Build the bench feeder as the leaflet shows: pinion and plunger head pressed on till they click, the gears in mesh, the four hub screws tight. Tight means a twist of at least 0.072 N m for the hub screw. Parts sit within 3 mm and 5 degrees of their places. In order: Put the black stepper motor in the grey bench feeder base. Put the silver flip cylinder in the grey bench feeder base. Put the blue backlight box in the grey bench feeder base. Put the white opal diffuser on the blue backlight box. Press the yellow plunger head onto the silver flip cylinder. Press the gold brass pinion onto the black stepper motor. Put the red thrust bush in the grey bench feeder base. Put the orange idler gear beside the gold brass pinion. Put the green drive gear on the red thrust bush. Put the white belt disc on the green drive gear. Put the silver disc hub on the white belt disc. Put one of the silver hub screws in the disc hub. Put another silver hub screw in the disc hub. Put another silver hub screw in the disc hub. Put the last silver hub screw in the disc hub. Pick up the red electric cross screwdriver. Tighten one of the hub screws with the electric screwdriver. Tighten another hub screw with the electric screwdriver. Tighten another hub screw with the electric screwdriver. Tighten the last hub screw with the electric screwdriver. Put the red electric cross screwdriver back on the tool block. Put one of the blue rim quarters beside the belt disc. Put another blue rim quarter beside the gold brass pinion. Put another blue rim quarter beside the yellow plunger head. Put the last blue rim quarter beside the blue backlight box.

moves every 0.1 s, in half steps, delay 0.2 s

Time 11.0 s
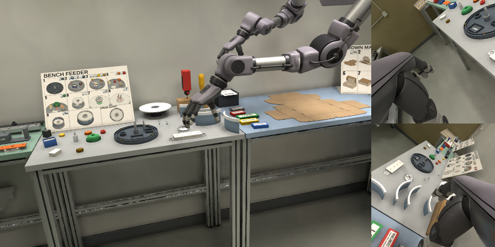C519 R555562628500600500403500477096t515488623i526605624m505606625r484606622l460602603e643506685 L510592515500600500597500523096t515512623i526395624m505394625r484394622l460398603e615535510

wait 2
Lr501511501l500502501
Lr504542494l505524507
Lr505563467l511553495
Lr504552447l512561467
Lr501524456l508540453
Lr500505478l502512464
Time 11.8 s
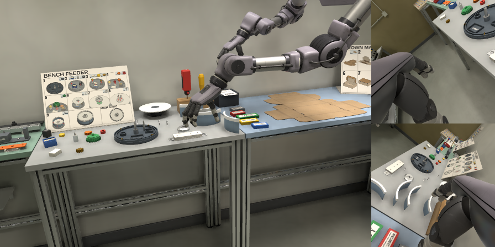C519 R555562628500600500403500477096t515488623i526605624m505606625r484606622l460602603e643506685 L510592515500600500597500523096t515512623i526395624m505394625r488435615l466423610e615535510

Lr500501493l499499484
Lr500500495l500499494
hold
Rr501490501l500498501
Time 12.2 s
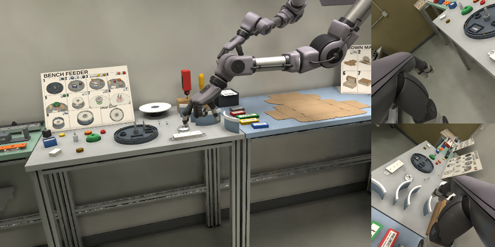C519 R555562628500600500403500477096t515488623i526605624m505606625r484606622l460602603e643506685 L510592515500600500597500523096t515512623i526395624m505394625r489461570l473463563e615535510

Rr504458494l505476507 Lr500500499
Rr505436467l511447495
Rr504447447l512439467
Rr501476456l508460453
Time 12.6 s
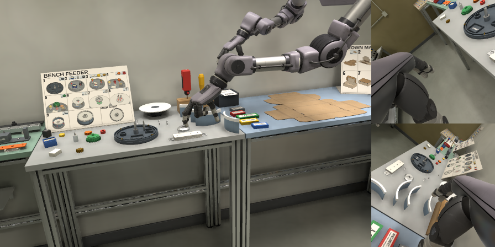C519 R555562628500600500403500477096t515488623i526605624m505606625r485592623l462596606e643506685 L510592515500600500597500523096t515512623i526395624m505394625r489460566l473463560e615535510

Rr500496477l502488464
Rr500499493l499501484
Rr500500495l500501494
L500500497
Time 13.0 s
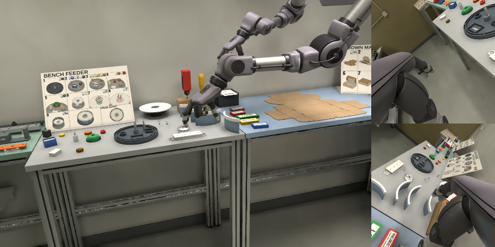C519 R555562628500600500403500477096t515488623i526605624m505606625r489540571l473537564e643506685 L510592515500600500597500523096t515512623i526395624m505394625r489460566l473463560e615535510

L499502486496498505500
L497504467493492511500
L497506444488488517500
L498504426484488525500
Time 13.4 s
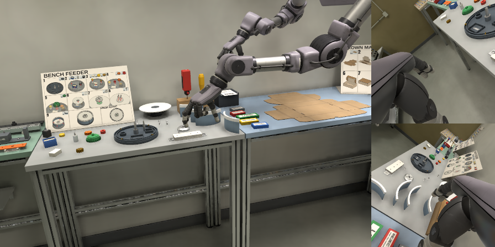C519 R555562628500600500403500477096t515488623i526605624m505606625r489540567l473538560e643506685 L510592514498600499597502524096t515512623i526395624m505394625r489460566l473463560e616536510

L501500410479488534500
L506492399475488540500
L512482397472492545500
L520468398468500550500
